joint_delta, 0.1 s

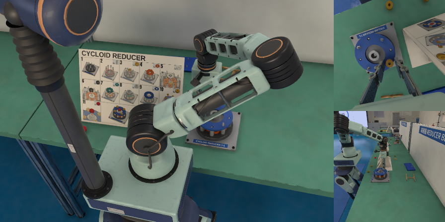R joints 76 60 79 128 -71 64 -133, 391 -94 103, 0 0 -100, 5 100 0, 36. Torso joints 375. Base. Camera -479 -244 1024, 64 23 -74, 25 -96 -8

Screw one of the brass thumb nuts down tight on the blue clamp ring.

R506537522500477536239500 B500500500
